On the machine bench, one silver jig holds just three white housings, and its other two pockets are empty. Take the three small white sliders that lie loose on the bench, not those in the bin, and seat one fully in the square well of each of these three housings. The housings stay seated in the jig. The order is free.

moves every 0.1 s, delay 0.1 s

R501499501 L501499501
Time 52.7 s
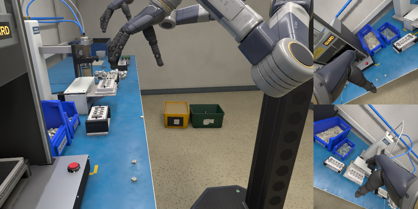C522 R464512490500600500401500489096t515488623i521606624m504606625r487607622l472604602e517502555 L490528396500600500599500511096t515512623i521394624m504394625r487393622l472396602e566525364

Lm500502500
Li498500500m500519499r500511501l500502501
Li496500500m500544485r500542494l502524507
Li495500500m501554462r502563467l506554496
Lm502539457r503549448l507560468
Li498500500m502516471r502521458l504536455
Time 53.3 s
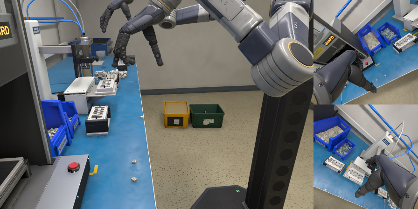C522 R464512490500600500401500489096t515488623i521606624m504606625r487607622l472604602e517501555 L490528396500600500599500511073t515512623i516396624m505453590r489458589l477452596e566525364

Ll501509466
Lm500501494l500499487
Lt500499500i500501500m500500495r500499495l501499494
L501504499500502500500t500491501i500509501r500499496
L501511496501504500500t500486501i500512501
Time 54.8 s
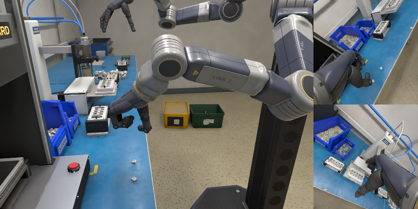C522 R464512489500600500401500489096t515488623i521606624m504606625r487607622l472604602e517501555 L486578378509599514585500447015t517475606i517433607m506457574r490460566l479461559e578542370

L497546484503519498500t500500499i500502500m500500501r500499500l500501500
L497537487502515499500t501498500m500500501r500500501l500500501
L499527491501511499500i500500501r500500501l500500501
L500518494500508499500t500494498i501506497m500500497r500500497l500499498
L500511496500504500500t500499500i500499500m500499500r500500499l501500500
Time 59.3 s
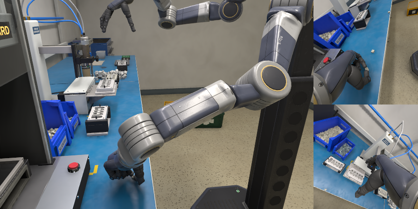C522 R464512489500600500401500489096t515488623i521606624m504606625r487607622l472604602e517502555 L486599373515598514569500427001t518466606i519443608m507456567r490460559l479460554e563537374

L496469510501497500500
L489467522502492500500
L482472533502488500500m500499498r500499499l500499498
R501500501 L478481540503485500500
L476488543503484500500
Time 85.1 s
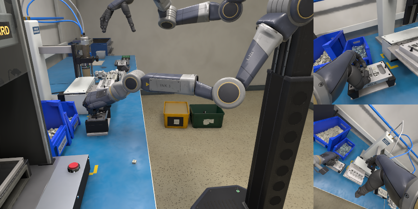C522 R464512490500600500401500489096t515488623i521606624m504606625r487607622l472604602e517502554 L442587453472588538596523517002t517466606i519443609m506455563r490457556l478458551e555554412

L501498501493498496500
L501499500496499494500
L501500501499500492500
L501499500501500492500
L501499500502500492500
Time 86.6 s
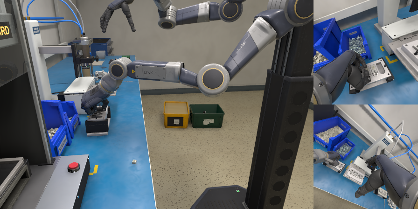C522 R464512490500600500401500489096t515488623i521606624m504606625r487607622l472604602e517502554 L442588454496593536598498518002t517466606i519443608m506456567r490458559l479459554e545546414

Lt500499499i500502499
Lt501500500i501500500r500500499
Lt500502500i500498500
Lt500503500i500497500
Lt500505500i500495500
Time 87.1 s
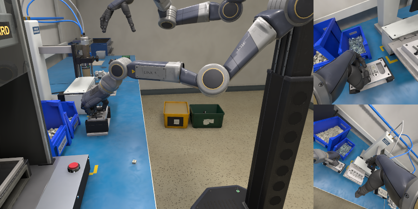C522 R464512490500600500401500489096t515488623i521606624m504606625r487607622l472604602e517502554 L442588454496593536598498518005t518468606i519441608m506456567r490458559l479459554e545546414

Lt500506500i499491500m500500502r500500502l500501501
Lt499506500i498492500m500501504l500502503
Lt499505501m500500505
Li499500500m500500504r500500502l501501503
Lm500500503
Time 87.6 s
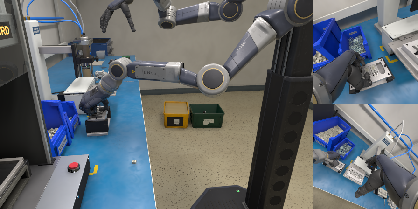C522 R464512490500600500401500489096t515488623i521606624m504606625r487607622l472604602e517502554 L442588454496593536598498518015t517475606i517433608m506456572r490459562l479461557e545546414

L501499500t499500500i500502500m500500502r500500502
Li500501500r500500502l500500501
L501497500r500500502l500500501
L502494500t500499501
L501489499t501498501r500501501l500499501
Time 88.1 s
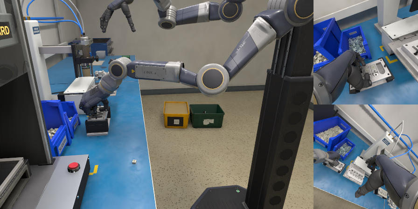C522 R464512490500600500401500489096t515488623i521606624m504606625r487607622l472604602e517502554 L442587454496593536598498518014t517474607i517434608m506457574r490459565l479461559e545546414

L501485499t501497500r500501501
L503479498500499501500
L506473495500497500500e498497493
L513475485498491500500r500500501e504502490
L522486472497484499500
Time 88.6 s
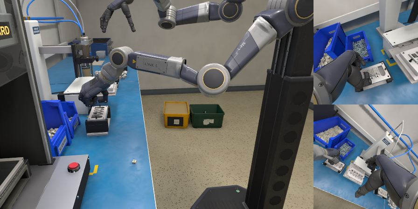C522 R464512490500600500401500489096t515488623i521606624m504606625r487607622l472604602e517502554 L445575449492594534596499528011t517472606i517434608m506457574r490460566l479461560e546546411

L529500464496480499500
L531509461496478499500
L531514461496477498500
L530516461496478497500
L529516462496478497500
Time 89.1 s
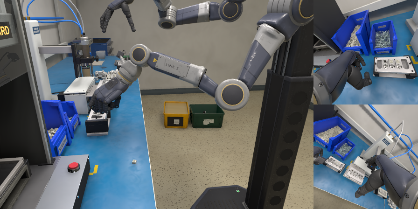C522 R464512490500600500401500489096t515488623i521606624m504606625r487607622l472604602e517502554 L459580430484596523580499561011t517472606i517434608m506457574r490460566l479461560e560557408

L530517462496478497500
L530516461497477497500
L530516461497477496500e515508499
L529516461497478496500e513506498
L528516462497478496500
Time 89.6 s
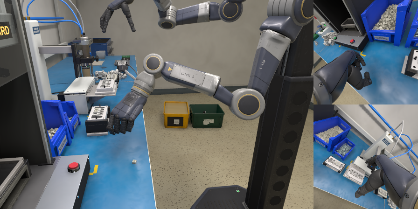C522 R464512490500600500401500489096t515488623i521606624m504606625r487607622l472604602e517502554 L475589408482598510547499588011t517472606i517434608m506457574r490460566l479461560e571563409

L526514465498480496500
L523512471498483496500
L517508479499487497500
L512506486499492498500
L508504491499495499500
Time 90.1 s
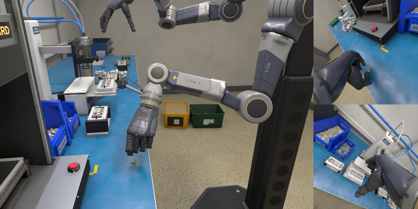C522 R464512490500600500401500489096t515488623i521606624m504606625r487607622l472604602e517502554 L486595394486599503521500598011t517472606i517434608m506457574r490460566l479461560e575564410

L504502495
L502500498500499500500
hold
L501499500
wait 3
L500504501500499500500
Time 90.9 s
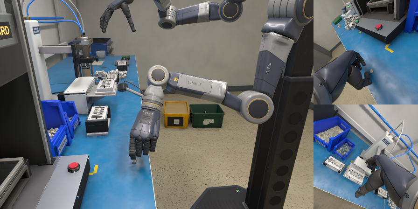C522 R464512490500600500401500489096t515488623i521606624m504606625r487607622l472604602e517502554 L487596392486599503518500598011t517472606i517434608m506457574r490460566l479461560e576564410

L499509501500498500500
L498511501
L498512501500499500500
L499511501
L500509501
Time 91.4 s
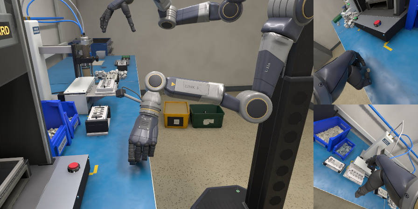C522 R464512490500600500401500489096t515488623i521606624m504606625r487607622l472604602e517502554 L485602393486599502516500599011t517472606i517434608m506457574r490460566l479461560e575564410

L501506500
L501503500
hold
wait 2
Lt500495500i501505500
hold
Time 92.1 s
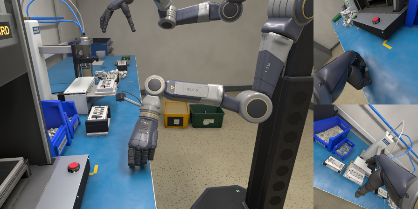C522 R464512490500600500401500489096t515488623i521606624m504606625r487607622l472604602e517502554 L485603393486599502516500599011t517472606i517434608m506457574r490460566l479461560e575564410

Li500505500
Li500505500
Lt500499500i500505500
Lt500498500i501505500
Lt500497500i501505500
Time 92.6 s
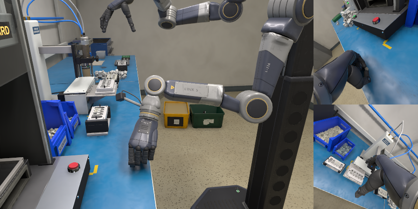C522 R464512490500600500401500489096t515488623i521606624m504606625r487607622l472604602e517502554 L485603393486599502516500599002t517467607i518442608m506457574r490460566l479461560e575564410

Lt500500499i500502499
Lt501497498i501504497m500500498r500500498l500500498
Lt501496497i501504496m500500497r500500497l501500497
Lt501494497i501505497m500500497r500500497
L500499500m500500497r500500497l501499497
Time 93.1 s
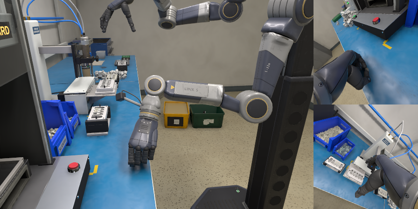C522 R464512490500600500401500489096t515488623i521606624m504606625r487607622l472604602e517502554 L485603393486599502516500599002t518467606i519443608m506456571r490460564l479461557e575564410

L500496500t500495498m500500497r500500497
L501492500m500500497r500500497l500500498
L498486504500502500500m500500497r500500497l500500498
L493481510499507501500
L486479520499514502500m500500497r500499497l500499498
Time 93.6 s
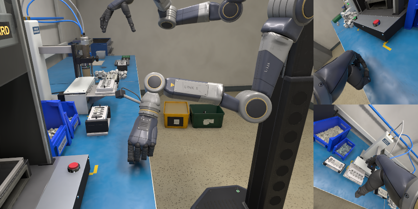C522 R464512490500600500401500489096t515488623i521606624m504606625r487607622l472604602e517502554 L484599394486599502518500598002t518466607i519443608m506456567r491460559l479460554e574564410

L477479531499521503500
L472480537499525504500e486493495
L470483539500526504500m500499498r499499499l500499499
L470484538500526504500
L470484539500527504500
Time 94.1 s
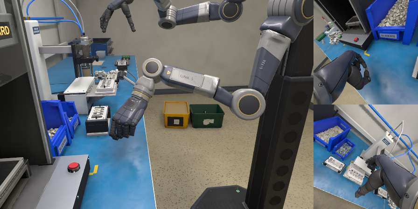C522 R464512490500600500401500489096t515488623i521606624m504606625r487607622l472604602e517502554 L470589412482598508557504582002t518466607i519443608m506456563r490458557l478458552e567560408

L470484539501527504500r500499499l500500499
L470484538502527504500
L470484538502527504500
L469484538502527504500
L472485535502525504500
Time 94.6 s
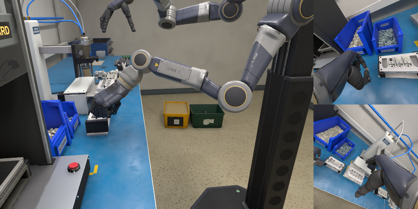C522 R464512490500600500401500489096t515488623i521606624m504606625r487607622l472604602e517502554 L453581433483597518589508544002t518466607i519443608m506455563r490457556l478458551e555553408

L478487528502521503500
L484490520502515503500e483485498
L490494513502509502500
L495497507501505501500
L498498503
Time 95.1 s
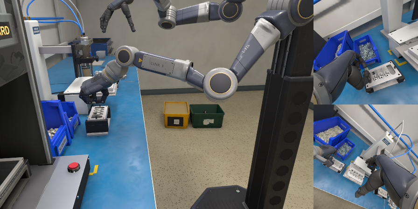C522 R464512490500600500401500489096t515488623i521606624m504606625r487607622l472604602e517502554 L442576446485596526598511516002t518466607i519443608m506455563r490457556l478458551e547547407

L500499501501501500500
hold
hold
hold
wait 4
L502505502505500504500
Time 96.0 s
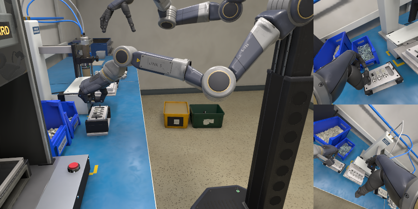C522 R464512490500600500401500489096t515488623i521606624m504606625r487607622l472604602e517502554 L442575447486595527598511514002t518466607i519443608m506455563r490457556l478458551e547546407

L502511504510501508500
L503516503512502509500
L502516500511502509500
L502515499508501507500
L502512499505501504500
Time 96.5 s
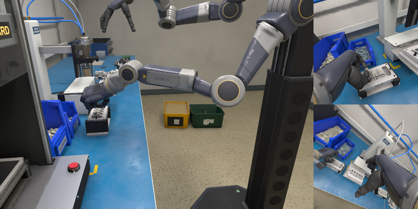C522 R464512490500600500401500489096t515488623i521606624m504606625r487607622l472604602e517502554 L442582448474587543596522515002t518466607i519443608m506455563r490457556l478458551e556554407

L502509500
L501505500500500501500
L501503501
L501502501
L501501499
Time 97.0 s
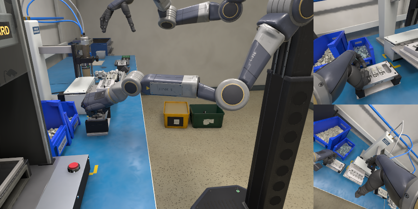C522 R464512490500600500401500489096t515488623i521606624m504606625r487607622l472604602e517502554 L442586448472585545596524515002t518466607i519443608m506455563r490457556l478458551e557555407

hold
L502499499499500500500
L502499499497499500500
L502499500494498499500
L501499501491498499500
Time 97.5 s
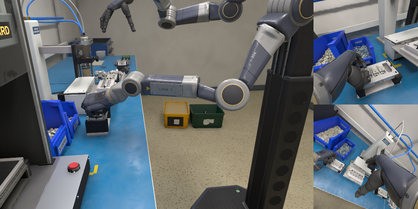C522 R464512490500600500401500489096t515488623i521606624m504606625r487607622l472604602e517502554 L442587448472587540596524515002t518467607i519443608m506455563r490457556l478458551e557555408

L501498501490497499500
L501498501489497499500
L501499502489497499500
L502499502489497498500t501494497i501505498r500499500
L502499501489497498500
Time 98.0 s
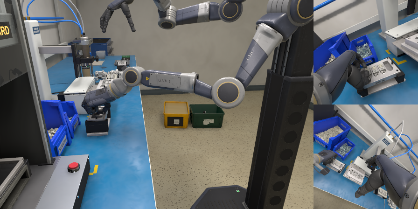C522 R464512490500600500401500489096t515488623i521606624m504606625r487607622l472604602e517502554 L442587448473594521596524515002t518466607i519443608m506455563r490457556l478458551e555554412

L501499502489497498500
L501499501490497496500
L501499501492498495500
L501499501496499494500
L501500500500500492500
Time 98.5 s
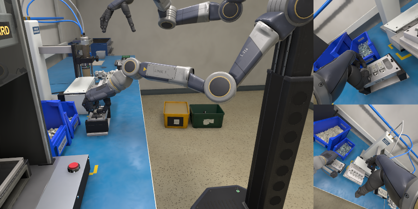C522 R464512490500600500401500489096t515488623i521606624m504606625r487607622l472604602e517502554 L442587448480598505597519516002t518466607i519443609m506455563r490457556l478458551e549550415

L501499500502500492500
L501499500502500492500
L501500500502501491500
L500501500502501492500
L500501500503500494500
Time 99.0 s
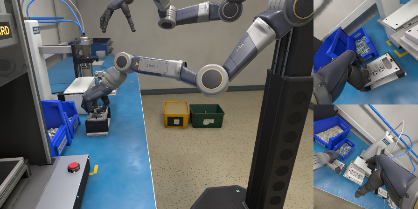C522 R464512490500600500401500489096t515488623i521606624m504606625r487607622l472604602e517502554 L443587448495600508599504516002t518466607i519443609m506455563r490457556l478458551e543545416

L501501500503500496500
L501500499502500499500
L500501499502500500500
hold
hold
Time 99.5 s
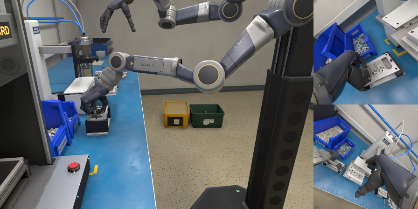C522 R464512490500600500401500489096t515488623i521606624m504606625r487607622l472604602e517502554 L442588448499599512599499516002t518466607i519443609m506455563r490457556l478458551e542543417

hold
hold
Lt501496498i500504498
Lt500499499i500501499
Lt500501500i500499500
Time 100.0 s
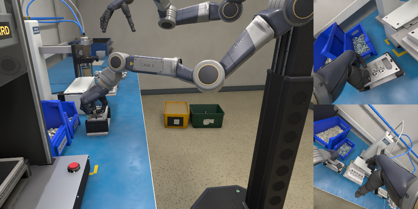C522 R464512490500600500401500489096t515488623i521606624m504606625r487607622l472604602e517502554 L442588448499599513599499516002t518466607i519443609m506455563r490457556l478458551e542543417

Lt500502500i500498500
Lt500504500i500496500
Lt500505501i500495500
Lt499511500i499486499m500501505r500502503l500502504
Lt499513500i498485499m500502507r500501503l500501503
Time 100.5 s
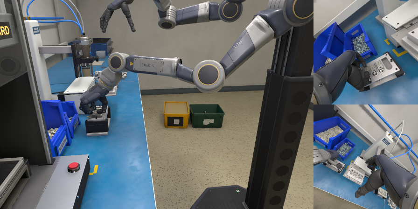C522 R464512490500600500401500489096t515488623i521606624m504606625r487607622l472604602e517502554 L442588448499599512599499516013t518473607i519435608m506456564r490457557l478459552e542543417

Lt499512500m500502507r500502506l501502506
Lt499505500m500500506r500500504l501500503
Lt499499500i499499500m500499504r500500504l500500503
Lm500499503r500500502l500500502
Lr500500502
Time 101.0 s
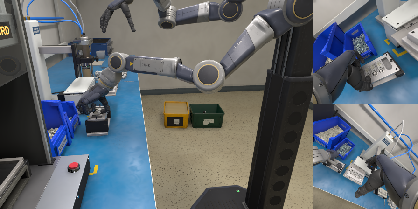C522 R464512490500600500401500489096t515488623i521606624m504606625r487607622l472604602e517502554 L442588448499599512599499516027t516482607i517424607m506457573r490459563l478460557e542543417

hold
L502498500r500501501l501500501
L502495500r500501501
L501491499r500501501e497496497
L501487499e496494496
L502483500r500500501
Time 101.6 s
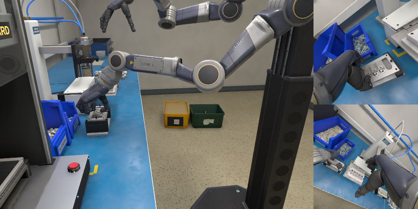C522 R464512490500600500401500489096t515488623i521606624m504606625r487607622l472604602e517502554 L442586448499599512599499516026t516481607i516424607m506457574r490460565l479460559e542543415

L505475500
L510469499499500500500
L525473499496501500500
L539483499493502500500
L541493498493503499500
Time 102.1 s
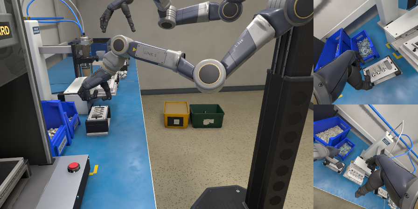C522 R464512490500600500401500489096t515488623i521606624m504606625r487607622l472604602e517502554 L450573448499600509599500515026t516481607i516424607m506456574r490460566l479460559e545546412

L535500499494502499500
L524502499496501499500
L515502500497501499500
L508501499
L504500500
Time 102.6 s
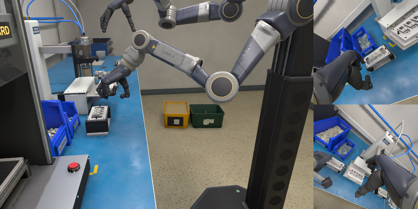C522 R464512490500600500401500489096t515488623i521606624m504606625r487607622l472604602e517502554 L463573447500600500599500512026t516481607i516424607m506456574r490460566l479460559e552551411

hold
L502500500
hold
hold
hold
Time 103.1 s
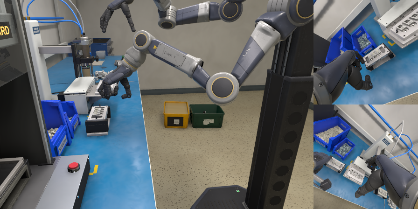C522 R464512490500600500401500489096t515488623i521606624m504606625r487607622l472604602e517502554 L464573447500600500599500512026t516481607i516424607m506456574r490460566l479460559e552551411

hold
hold
hold
hold
hold
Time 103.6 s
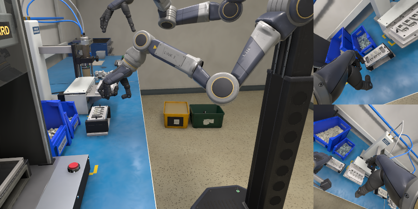C522 R464512490500600500401500489096t515488623i521606624m504606625r487607622l472604602e517502554 L464573447500600500599500512026t516481607i516424607m506456574r490460566l479460559e552551411

done
